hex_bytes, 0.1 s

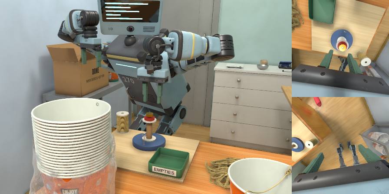R -261 191 1264, 0 100 0, -72 0 70, 110. L 29 287 982, 0 100 0, -93 0 37, 46. Base. Camera 485, 0 27 96, 100 -2 0

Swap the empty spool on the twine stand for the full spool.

80080080080080080000080E81C85F81A80E9E1957800800800
